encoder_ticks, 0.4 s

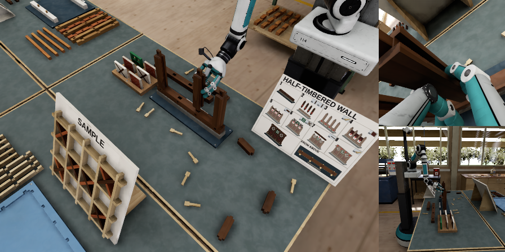R joints 50 48 126 128 57 6, 522 -282 220, 88 0 -48, -48 1 -88, 54, tips 0 28 100, 20 -6 149, 24 30 155, -24 29 156, -20 -6 150. Torso joints 863. Base. Camera 1118 219 1007, -43 -41 -81, -68 73 -1
2611,2591,3481,3500,2702,2117,54,0,28,100,20,-6,149,24,30,155,-24,29,156,-20,-6,150,863,0,0,2048

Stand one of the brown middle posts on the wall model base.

2613,2606,3471,3494,2699,2121,39,0,28,100,7,-3,143,16,26,153,-15,25,154,-7,-3,144,863,0,0,2048
